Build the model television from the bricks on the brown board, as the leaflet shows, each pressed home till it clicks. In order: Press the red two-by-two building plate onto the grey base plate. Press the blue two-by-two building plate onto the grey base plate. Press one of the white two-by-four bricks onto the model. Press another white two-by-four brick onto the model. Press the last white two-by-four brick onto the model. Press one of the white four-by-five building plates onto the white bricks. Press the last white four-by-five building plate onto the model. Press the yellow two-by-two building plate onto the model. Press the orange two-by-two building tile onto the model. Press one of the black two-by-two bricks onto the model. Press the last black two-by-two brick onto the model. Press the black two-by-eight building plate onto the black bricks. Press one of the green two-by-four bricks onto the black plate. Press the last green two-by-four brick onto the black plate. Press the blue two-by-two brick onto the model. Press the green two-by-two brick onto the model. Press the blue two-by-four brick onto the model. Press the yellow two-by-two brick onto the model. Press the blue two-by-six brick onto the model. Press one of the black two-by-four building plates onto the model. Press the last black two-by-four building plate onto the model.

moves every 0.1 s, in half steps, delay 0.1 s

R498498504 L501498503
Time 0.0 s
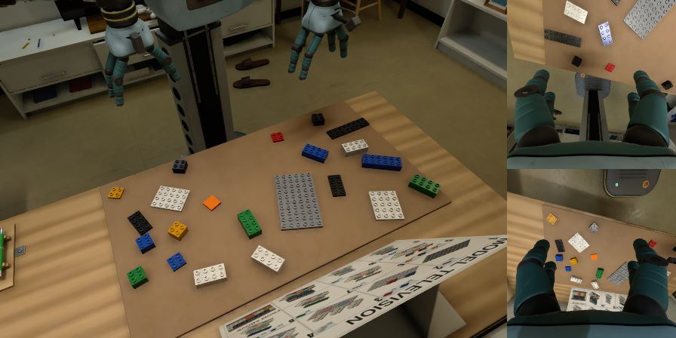C549 R439601399500600501578499562112t519434631i519566631m481566631r481434631e367556424 L534607424500600500422500438112t519566631i519434631m481434631r481566631e562563495

hold
hold
hold
L498500504
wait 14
B503500497
B511502491
L502500501 B523503482
R505502498 B534504474
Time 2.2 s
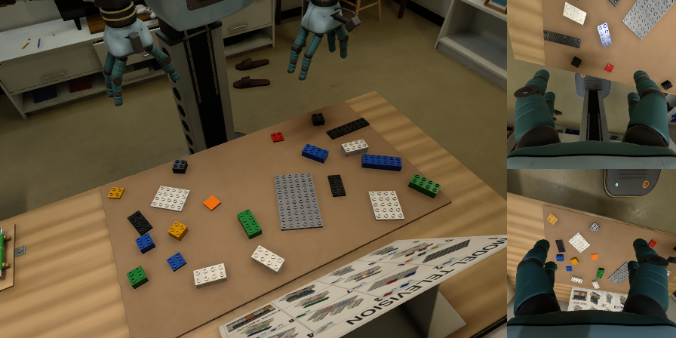C549 R438600398501600500580499561112t519434631i519566631m481566631r481434631e368556423 L534606422500600500420500439112t519566631i519434631m481434631r481566631e565563488

B542505467
B547505462
B550505459
B550505460
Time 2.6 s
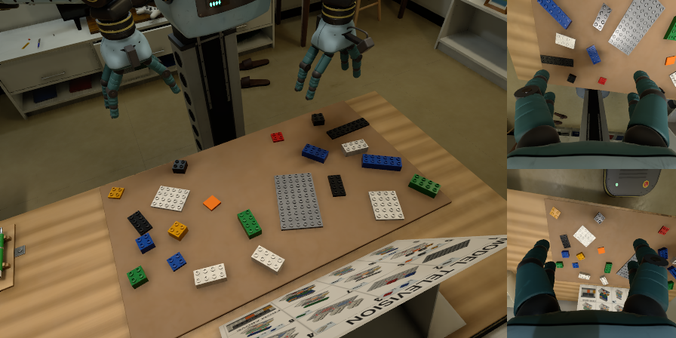C549 R440601385500600501586499552112t519434631i519566631m481566631r481434631e372556418 L538607399500600500414500448112t519566631i519434631m481434631r481566631e575563461

B548505462
B543504466
B535504471
B525503479
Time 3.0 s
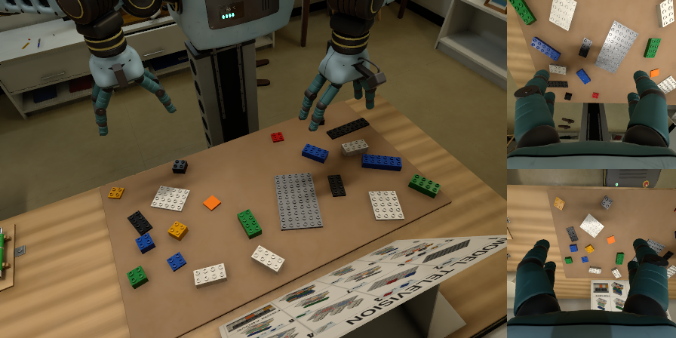C549 R440601372500600501591499542112t519434631i519566631m481566631r481434631e375556414 L538607375500600501409500458112t519566631i519434631m481434631r481566631e582563435

B515502488
hold
hold
hold
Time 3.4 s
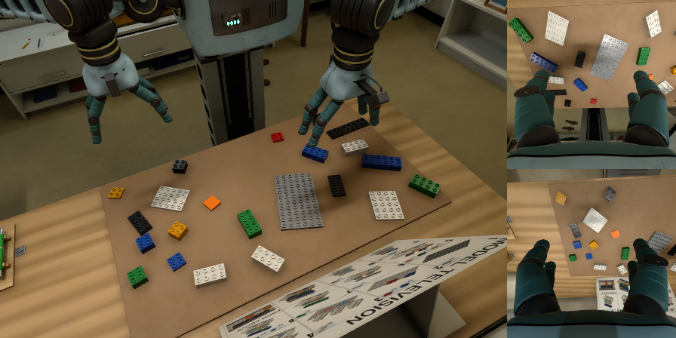C549 R439601369500600501592499539112t519434631i519566631m481566631r481434631e376556413 L537607369500600500408500461112t519566631i519434631m481434631r481566631e583563430

hold
hold
hold
hold
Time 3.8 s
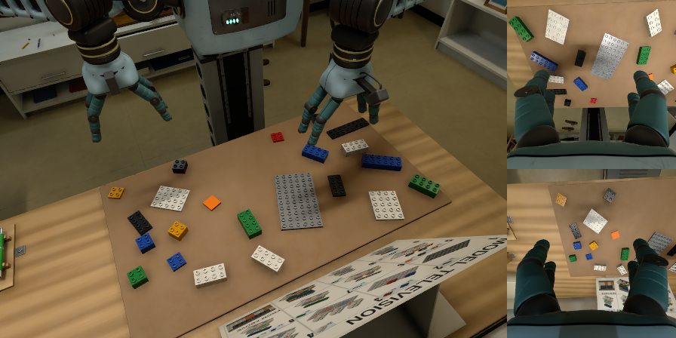C549 R439601370500600501592499539112t519434631i519566631m481566631r481434631e376556413 L537607369500600500408500461112t519566631i519434631m481434631r481566631e583563429

hold
hold
hold
hold
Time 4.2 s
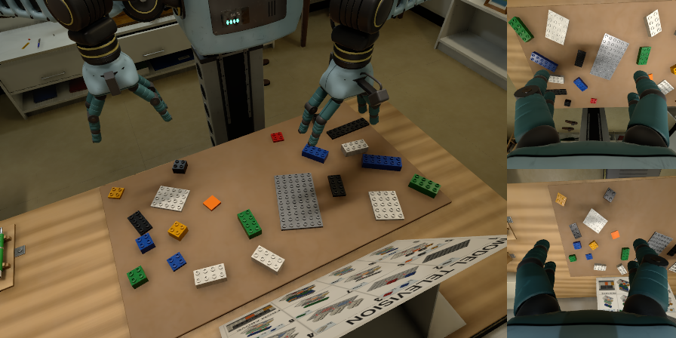C549 R439601370500600500592499539112t519434631i519566631m481566631r481434631e376556413 L537607369500600500408500461112t519566631i519434631m481434631r481566631e583563430

R501496503 L501496503
R500484504e501486498 L501484503e498486499
R500466504e501468498 L500466504e498468499
R500448504e501450498 L500448504e498452499
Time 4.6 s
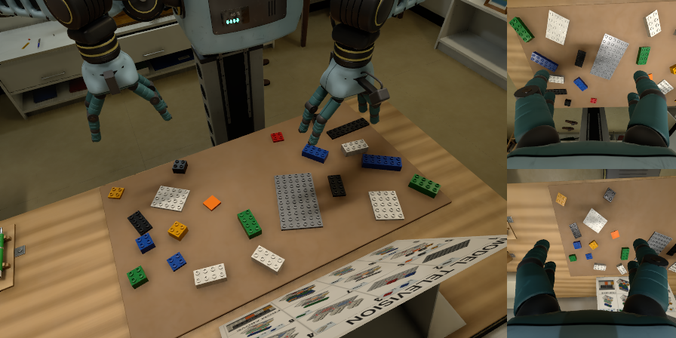C549 R439599370500600501592499539112t519434631i519566631m481566631r481434631e376554413 L537604369500600500408500461112t519566631i519434631m481434631r481566631e583561429

R500438504e503440499 L500438504e498442499
R498434504e503438499 L501436503e496440498
R499442502e501442498 L501442503e498444499
R499458502e499454497 L501458503e499456497
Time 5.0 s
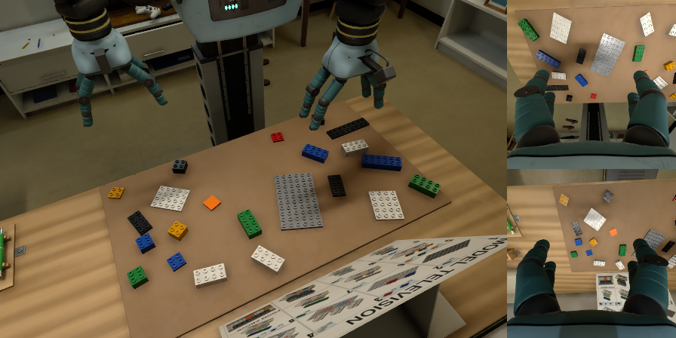C549 R439589370500600501592499539112t519434631i519566631m481566631r481434631e376544413 L537595369500600500408500461112t519566631i519434631m481434631r481566631e583551429

R501478503
hold
hold
hold
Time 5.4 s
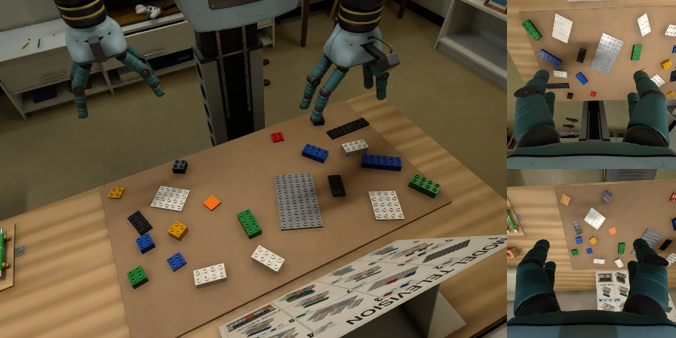C549 R439586370500600501592499539112t519434631i519566631m481566631r481434631e376541412 L537592369500600500408500461112t519566631i519434631m481434631r481566631e583548429

hold
R499500502
R499504493500502496500
R495514481502506490500e498526495
R495526467502508486500e494542493
R495542452503510482500e496560485
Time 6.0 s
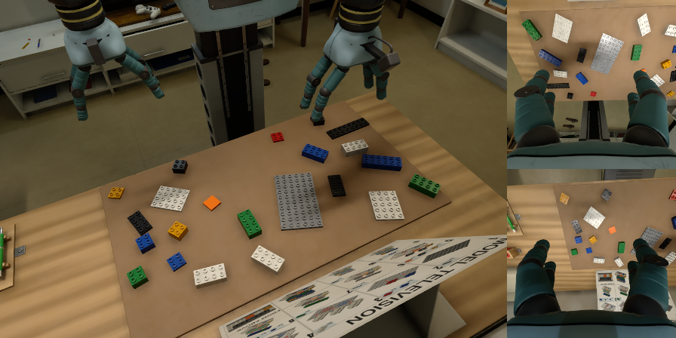C549 R438588368504600501593496538112t519434631i519566631m481566631r481434631e375544412 L537592369500600500408500461112t519566631i519434631m481434631r481566631e583548429

R499556443505510478500e499568478
R508574436505508478500e508574466
R521588433506504481500e517582455
R534602432506500487500e531584444
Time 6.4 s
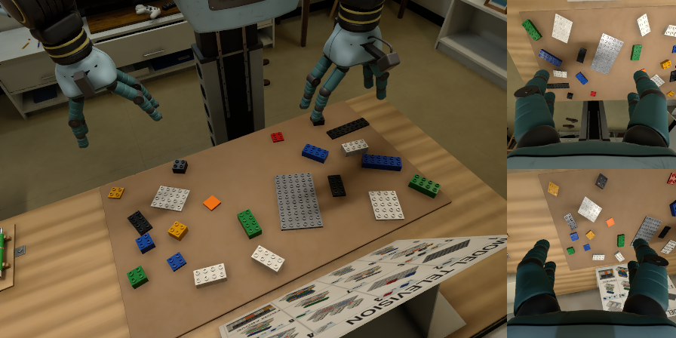C549 R438597358516599504593484533112t519434631i519566631m481566631r481434631e376555408 L537592369500600500408500461112t519566631i519434631m481434631r481566631e583548429

R544608434502494494500e543572436
R553610438499488502500e554556432
R556604441496482509500e562538429
R552592446491480516500e565520430
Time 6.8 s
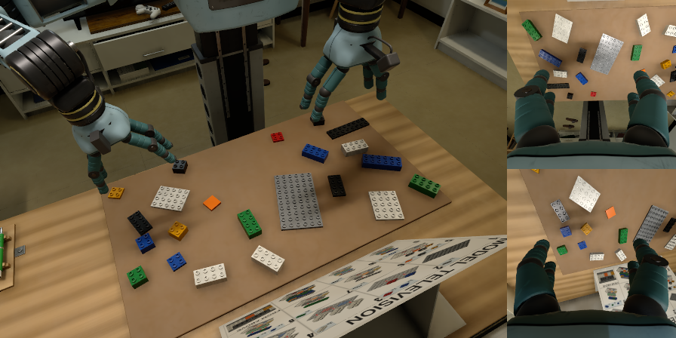C549 R444613348520598507592479534112t519434631i519566631m481566631r481434631e381564400 L537592369500600500408500461112t519566631i519434631m481434631r481566631e583548429

R542578448489478521500e561508439
R531562453486478522500e558500447
R520546459486482522500e552494455
R512530466488486519500e541488466
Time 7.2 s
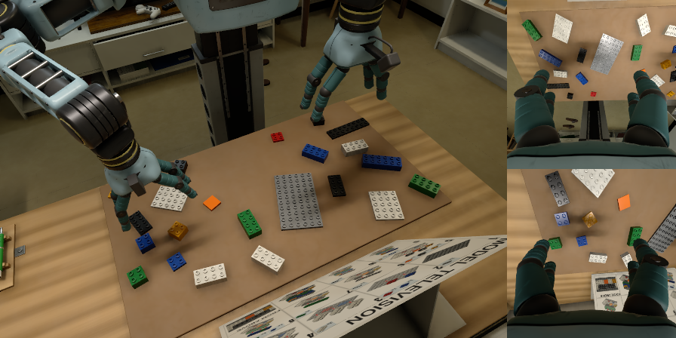C549 R451627339509599506588489546112t519434631i519566631m481566631r481434631e390567390 L537592369500600500408500461112t519566631i519434631m481434631r481566631e583548429

R506516476490490513500
hold
hold
hold
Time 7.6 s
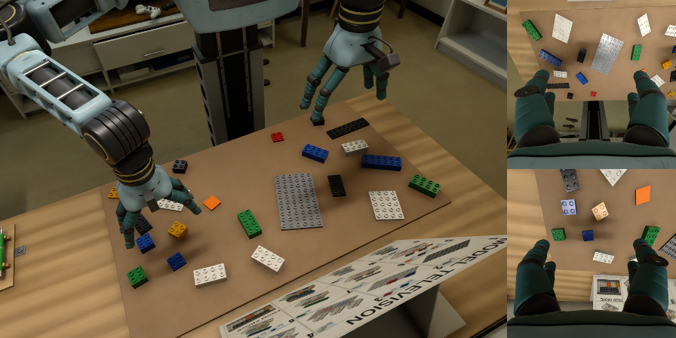C549 R452631334501600501586499552112t519434631i519566631m481566631r481434631e395565385 L537592369500600500408500461112t519566631i519434631m481434631r481566631e583548429

hold
hold
hold
R502498505
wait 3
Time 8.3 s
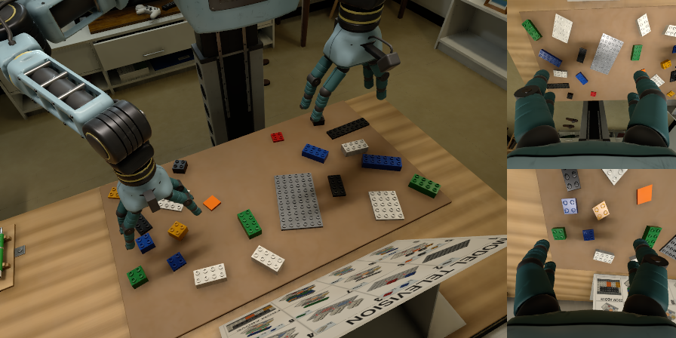C549 R452631334500600500585500552112t519434631i519566631m481566631r481434631e395565385 L537592369500600500408500461112t519566631i519434631m481434631r481566631e583548429

R501502503t500504500i500496500m500496500r500504500 L498508510t500495500i500505500m500505500r500495500
R501506503t500512500i500488500m500488500r500512500 L494518519500502500500t500488500i500512500m500512500r500488500
R502512501499498502500 L486532531t500488500i500512500m500512500r500488500
R503518499t500511500i500489500m500489500r500511500 L481546544500504500500t500489500i500511500m500511500r500489500
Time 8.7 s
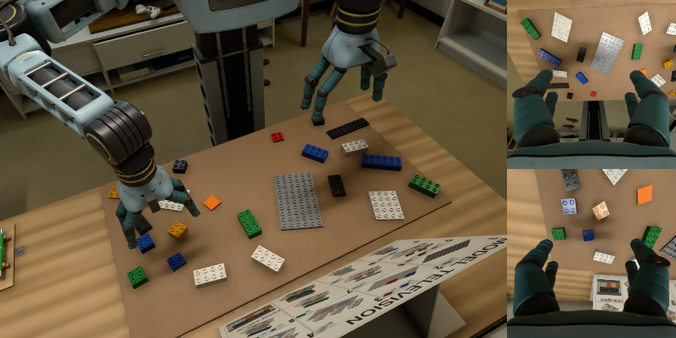C549 R452632334500600500585500552097t519444631i519557632m481557632r481443632e396566385 L536594371500600500408500462097t519556631i519443631m481443631r481557631e584550430

R502524496500496500500t500511500i500490500m500490500r500510500 L473560556500506500500t500489500i500511500m500511500r500489500
R502530496500496500500t500511497i500489499m500489499r500511499 L470572565t500489496i500511498m500511498r500489498
R502534494500496500500t500511492i500489495m500489495r500511495 L465578570500506500500t500489491i500511494m500511494r500489494
R502536494500496500500t500514485i500489489m500489489r500511489 L464582574499508502500t500485484i500512487m500512487r500488487
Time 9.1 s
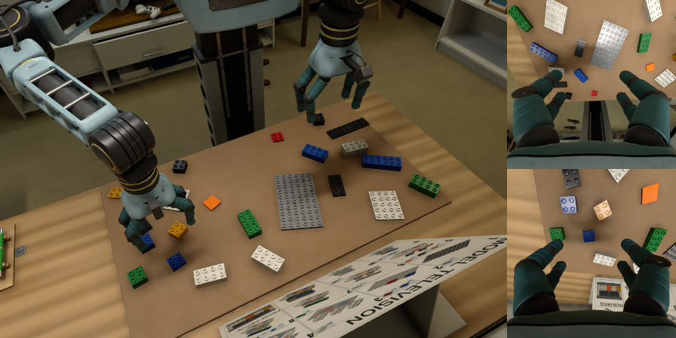C549 R452636333500600500584500554075t519455630i519547631m481547631r481453631e397567385 L532604379501600500407501464074t519544630i519454631m481454631r481546631e587553432

R502536494500496500500t500515483i500484482m500484482r500516482 L463582575501508503500t500485484i500516483m500516483r500484483
R504536495498496499500t500512487i500486484m500486484r500514484 L463584575501508503500t500488487i500514485m500514485r500486485
R502536496498496499500t500509491i500489487m500489487r500511487 L463582575502506501500t500492492i500511489m500511489r500489489
R502536496498496499500t500503497i500493492m500493492r500507492 L463584575500506500500t500497497i500504495m500504495r500496495e499534502
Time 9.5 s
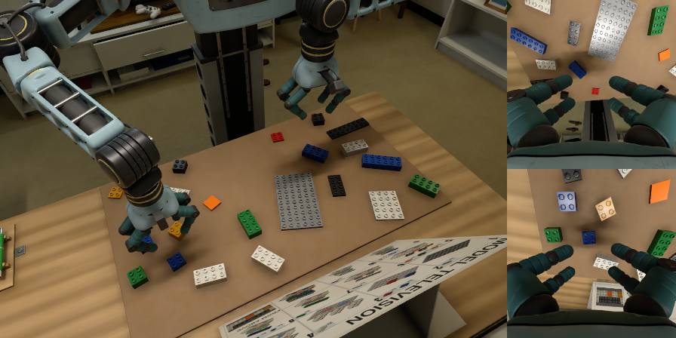C549 R453642332500600501583500556042t519472612i519530615m481530615r481470615e398569384 L526617391500600500405500468041t519527612i519471615m481471615r481530615e590559434

R502534496500496500500t500502498i500497497m500497497r500503497 L463584575500508500500t500498498i500502497m500502497r500498497e497534501
R502536494500496500500i500499500m500499500r500501500 L463582575t500500499i500499500m500499500r500501500
R502536496t500503498i500496499m500496499r500504499 L463582575501508503500t500497498i500505498m500505498r500495498
R502536496497496501500t500500499i500499500m500499500r500501500 L463582575502508501500t500499500i500502498m500502498r500498498
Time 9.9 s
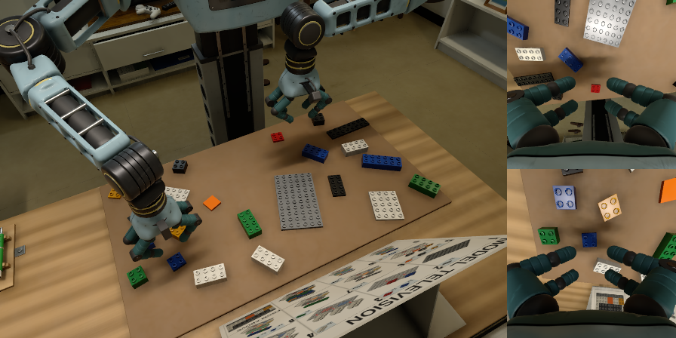C549 R453649330500600501582499558034t519475609i519525610m481525611r481475611e401572383 L520633404500600500404500472035t519525609i519474611m481474611r481526611e589567434

R502536496t500503499i500495498m500495498r500505498 L464584574500508500500t500496498i500506497m500506497r500494497
R502536496500496500500t500499500i500501499m500501499r500499499 L464584574500506500500t500501501i500500499m500500499r500500499
R502534496t500499501 L465584570499506502500i500499500m500499500r500501500
R503532499500498500500i500502500m500502500r500498500 L470580565499506502500
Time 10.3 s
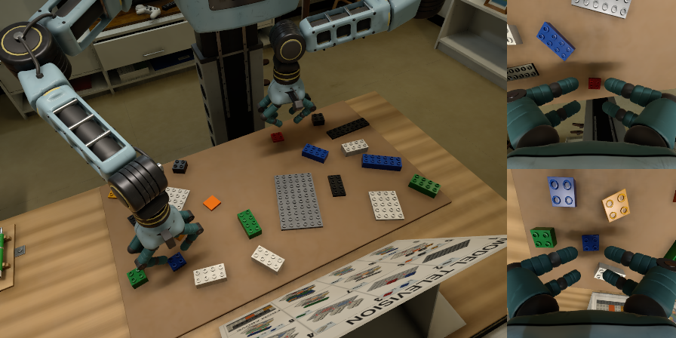C549 R453655329500600501581499559032t519476609i519524609m481524609r481476609e403574382 L514647416501600500403501475031t519524609i519477609m481477609r481523609e586575433

R502528501 L475574552
R502524501 L483564539500504500500
R501518503 L490550524
R501512503 L496536514
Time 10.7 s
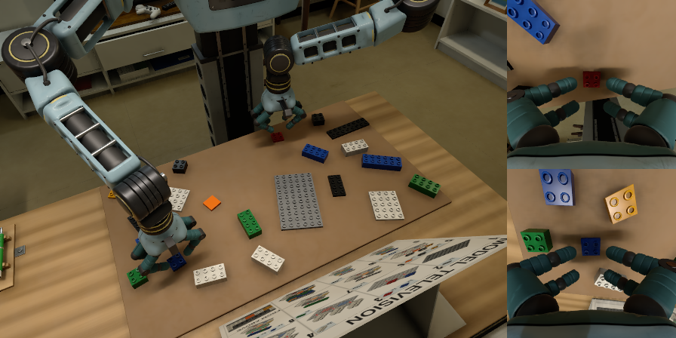C549 R453659329500600501580500560033t519475610i519524609m481524609r481475609e405576382 L511657422500600500403500478033t519524609i519476609m481476609r481524609e583580433

L499520506
hold
hold
hold
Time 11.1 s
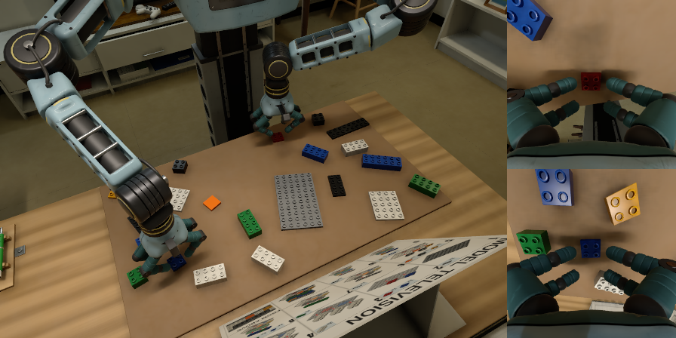C549 R453661329500600500580500560033t519475610i519525609m481525609r481475609e405576382 L510661423500600500402500478033t519524609i519476609m481476609r481524609e582583434

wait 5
L502512505
L502524505
L502534505
L501536503499500502500
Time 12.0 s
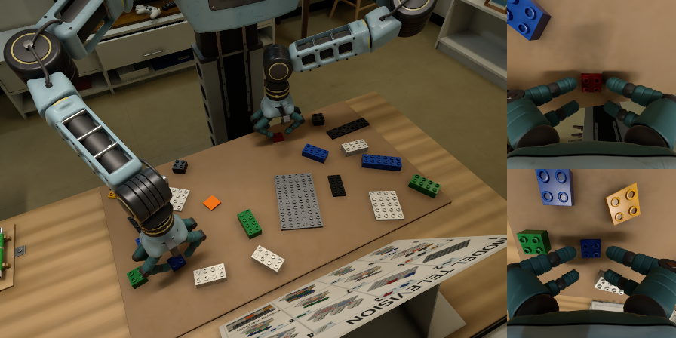C549 R453661329500600500580500560033t519475610i519525609m481525609r481475609e405576382 L511664423501600500402501478033t519524609i519476609m481476609r481524609e582584434

L501530503
L501522503
hold
hold
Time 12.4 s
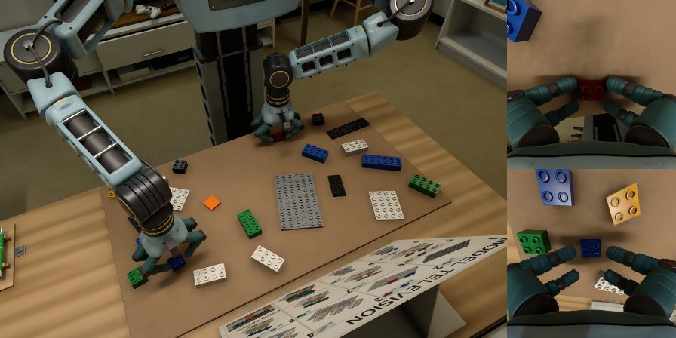C549 R453661329500600500580500560033t519475610i519525609m481525609r481475609e405576382 L511668424500600500402500478033t519524609i519476609m481476609r481524609e581586435

hold
L501500503
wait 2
L502502501t500489500i500512500m500512500r500488500
L500502500
L500502500t500495499i500504499m500504499r500496499
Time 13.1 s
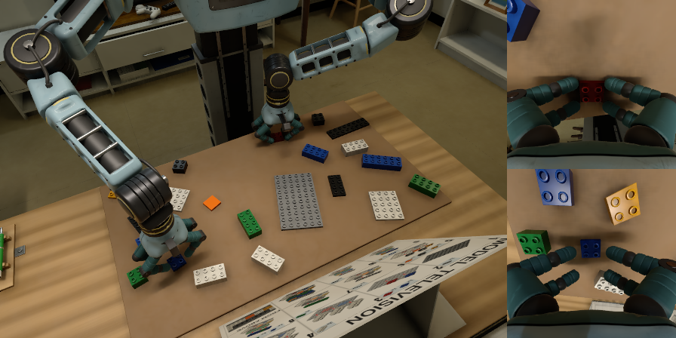C549 R453661329500600500580500560033t519475610i519525609m481525609r481475609e405576382 L511668424500600500402500478024t519520610i519480610m481480610r481520610e581586435

Lt500497498i500505497m500505497r500495497
Lt500496496i500507495m500506495r500494495
Lm500507496
Lt500495497i500508496m500508496r500493496
Li500509495r500492496
L502492501t500494497m500509495r500491495
L502482496500502500500i500510495m500510495
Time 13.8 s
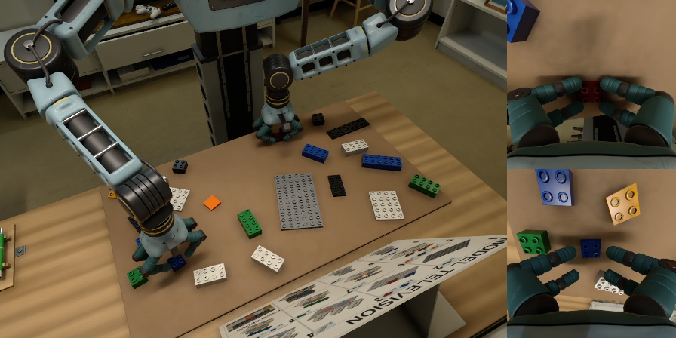C549 R453661329500600500580500560033t519475610i519525609m481525609r481475609e405576382 L511668423500600500402500478020t519517609i519481609m481482609r481518609e581586435

L508472477t500493496i500511494m500510494r500490494
L515468454500504500500
L526472420500508500500i500512492m500512493r500489493
L534478392500510500500
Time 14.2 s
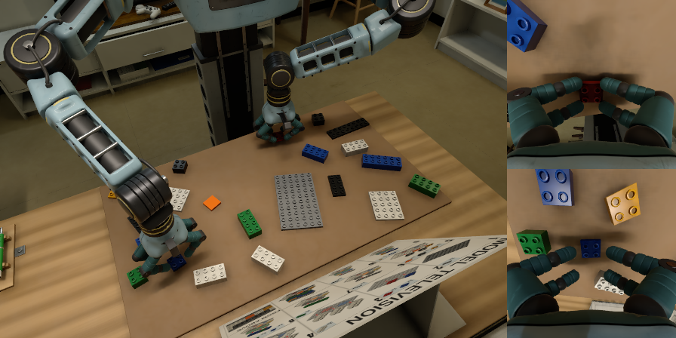C549 R453661329500600500580500560033t519475610i519525609m481525609r481475609e405576382 L512664419500600500402500480020t519517609i519482610m481482609r481518609e582583434

L541484372500512500500t500492495i500513491m500513492r500488492
L543488360500514500500
L543492362498514499500
L541494370497512501500
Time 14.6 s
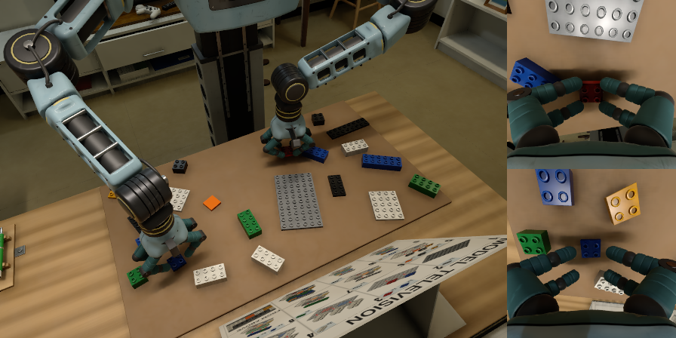C549 R453661329500600500580500560033t519475610i519525609m481525609r481475609e405576382 L518662398500600501401500487020t519517609i519482610m481482609r481518609e580579430

L535500389497510501500
L530504411497508501500
L521510442
L512514468498504499500
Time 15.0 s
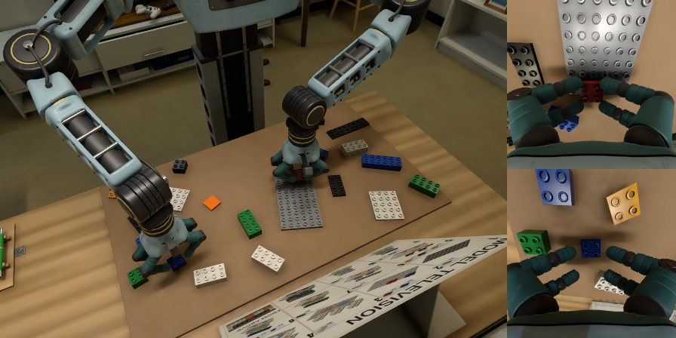C549 R453661329500600500580500560033t519475610i519525609m481525609r481475609e405576382 L523662379500600501400500492020t519517609i519482610m481482609r481518609e575579428

L506512487
L502506496
hold
hold
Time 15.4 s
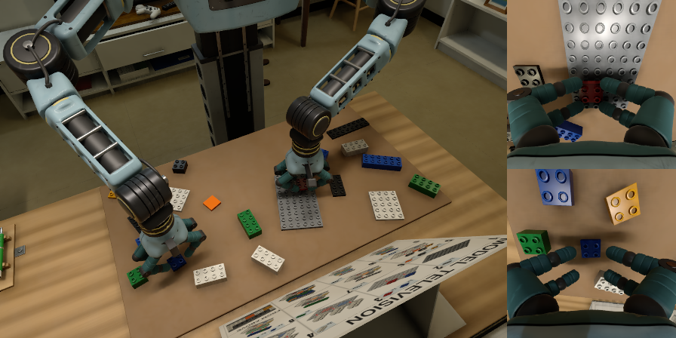C549 R453661329500600500580500560033t519475610i519525609m481525609r481475609e405576382 L524664376500600501400500494020t519517609i519482610m481482609r481518609e573580427

Li500514491m500514491r500487492
hold
R499500502 L501502503
R498504504 L501506503498502499500
R498508504498498499500 L499508502
R498510504 L499508502
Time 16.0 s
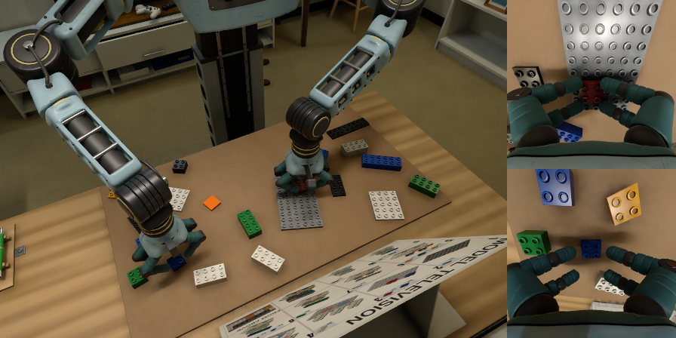C549 R453662329500600500580500560033t519475610i519525609m481525609r481475609e405576382 L523665376500600500400500494020t519517609i519482610m481482609r481518609e573580427

R498512504 L501508503500502500500
R498512504500498500500 L501508503
R500512504 L501508503
R500512504 L501512503
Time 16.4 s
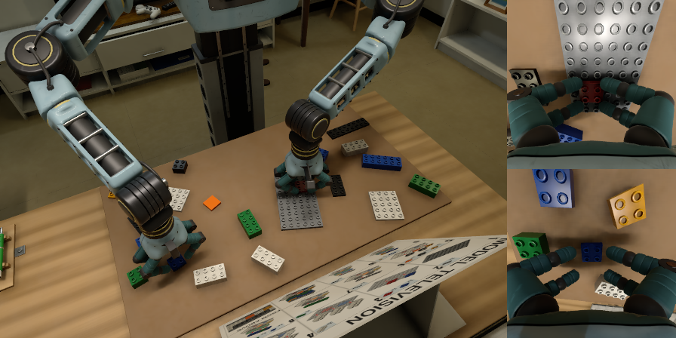C549 R453664329500600500579500561033t519475610i519525609m481525609r481475609e405577382 L523666376500600500400500495020t519517609i519482610m481482609r481518609e572581427

R500512504 L501514503
R501512503 L501518503
R502512501 L501520503
R502512501 L501520503
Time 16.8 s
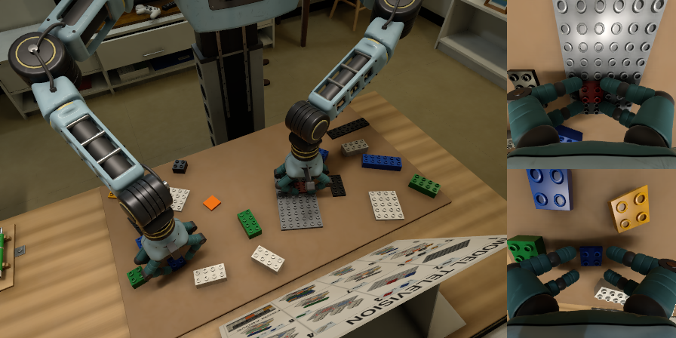C549 R453666330500600500579500561033t519475610i519525609m481525609r481475609e406578382 L523667376500600500400500495020t519517609i519482610m481482609r481518609e572581427

R502512501 L501524503
R500512500 L501528503
R501498498 L502500501
hold
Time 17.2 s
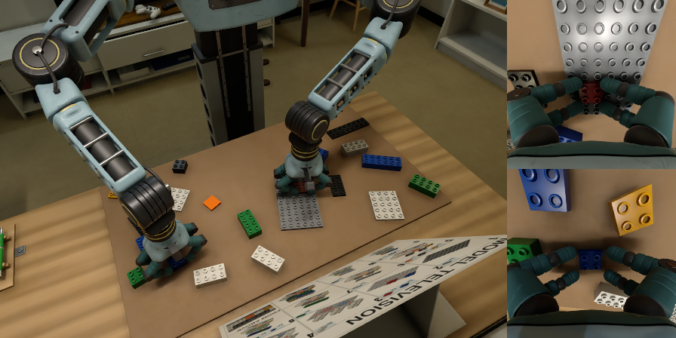C549 R453667330500600500579500561033t519475610i519525609m481525609r481475609e407579382 L523667376500600499400500495020t519517609i519481609m481482609r481518608e571582427

R503494499
R501496503
hold
hold
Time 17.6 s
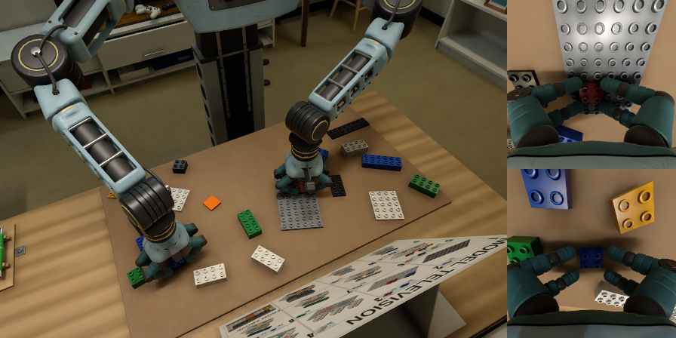C549 R453667330500600500579500561033t519475610i519525609m481525609r481475609e406579382 L523667376500600500400500495020t519518609i519482609m481482609r481518609e572581427

R501504503t500505499i500494500m500494500r500506500 L501500503t500493496i500511494m500510494r500490494
R500510504t500511499i500488500m500488500r500512500 Lt500498499i500504498m500504498r500496498
Rt500511500 L501498503t500501500i500499500m500499500r500501500
Rt500502499i500498499m500498499r500502499 L501496503t500504500i500496500m500496500r500504500
Rt500504497i500494495m500494495r500506495 L501490503t500506500i500494500m500494500r500506500
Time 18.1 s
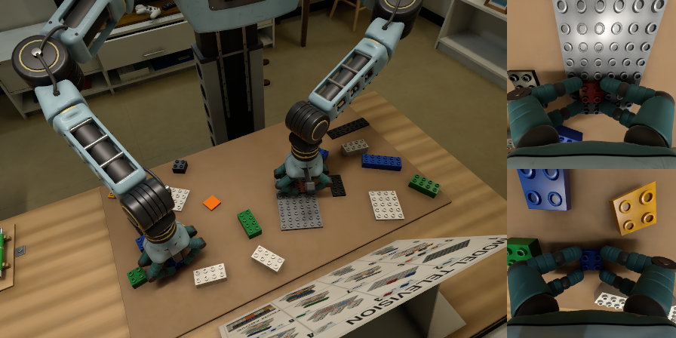C549 R453668330500600500579500561020t519482610i519518611m481518611r481482611e406579382 L523667376500600500400500495020t519518609i519482609m481482609r481518609e572581427

Rt500507494i500489491m500489491r500511491 L502482505500496500500t500506500i500494500m500494500r500506500
Rt500508494i500487491m500487491r500513491 L513474515500482500500
L526468525500466500500
R501492503 L544470539500444500500
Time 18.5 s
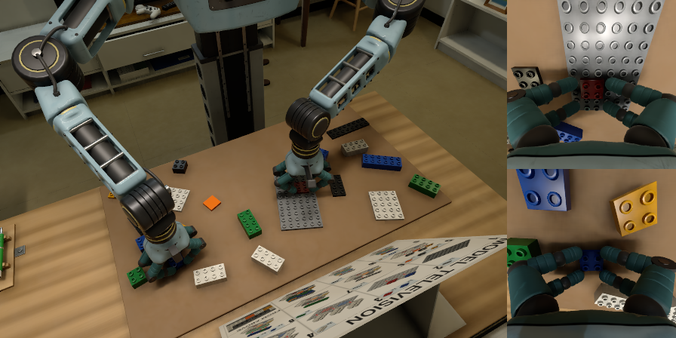C549 R453668330500600500579500561020t519482609i519518609m481518609r481482609e406579382 L524664377500600500400500492032t519524609i519476609m481476609r481524609e574580427

R503480503t500508495r500512492 L556474551500424500500
R512462507499496502500 L567482562500410500500
R529448515500488500500 L573488569500400500500
R560450528500476500500 L576492570500396500500
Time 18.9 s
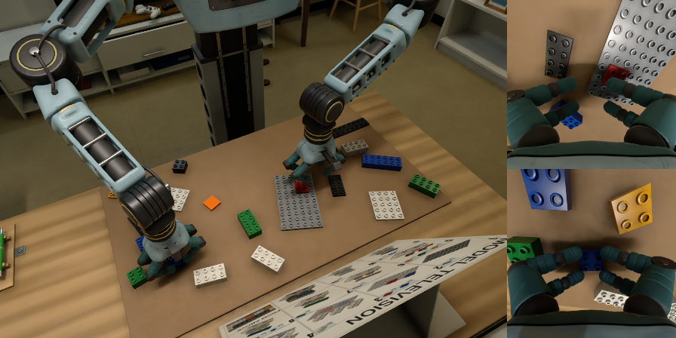C549 R453666330500600500579500561020t519482609i519518609m481518609r481482609e406578382 L532660383500600500410500456033t519525609i519475609m481475609r481525609e584578433

R590458543500464500500 L578494571502394501500
R614474554500456500500 L578494571502394501500
R629486560500450500500 L578494571502394501500
R634494563500448500500 L576496570500396500500
